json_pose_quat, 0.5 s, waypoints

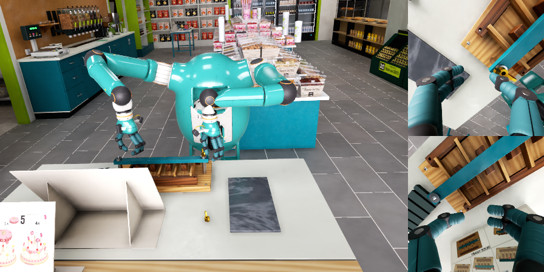R 455 -312 164, 0 0 -100, 50 87 0, 36, tips 0 -27 130, 12 26 131, -12 26 130. L 429 7 134, -1 0 -100, -79 -61 1, 46, tips 0 33 146, 12 -30 146, -12 -30 146. Base. Camera 1518 64 696, -91 -7 -40, -5 100 -5
{"right": {"position": [0.455, -0.312, 0.164], "rotation": [0.000, 0.259, 0.966, -0.002], "gripper": 0.036, "thumb": [0.000, -0.027, 0.130], "index": [0.012, 0.026, 0.131], "middle": [-0.012, 0.026, 0.130]}, "left": {"position": [0.429, 0.007, 0.134], "rotation": [0.004, 0.897, -0.441, -0.002], "gripper": 0.046, "thumb": [0.000, 0.033, 0.146], "index": [0.012, -0.030, 0.146], "middle": [-0.012, -0.030, 0.146]}, "base": [0.000, 0.000, 0.000]}

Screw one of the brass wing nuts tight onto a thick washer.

{"right": {"position": [0.455, -0.313, 0.164], "rotation": [0.001, 0.258, 0.966, 0.000], "thumb": [0.000, -0.028, 0.130], "index": [0.012, 0.025, 0.131]}, "left": {"position": [0.413, -0.032, 0.133], "rotation": [0.004, 0.866, -0.500, 0.001], "gripper": 0.042, "thumb": [0.000, 0.030, 0.145], "index": [0.012, -0.031, 0.146], "middle": [-0.012, -0.029, 0.146]}}
